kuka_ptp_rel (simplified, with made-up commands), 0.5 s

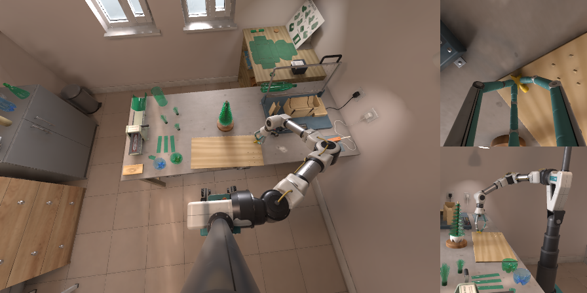R joints 80 60 -111 78 -83 57 77, 530 -360 28, 2 10 -99, -49 87 8, 7, tips 0 -4 198, 17 14 199, -3 3 196. Torso joints 414. Base. Camera 42 -14 1154, 37 -2 -93, -7 -100 -1

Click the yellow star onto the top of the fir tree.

PTP_REL {A1 -0.03, A2 -0.06, A3 0.01, A4 -0.08, A5 0.03, A6 -0.01, A7 -0.03}
GRIP(26.9)
SET_middle({middle_x -3.2, middle_y 2.1, middle_z 4.6})
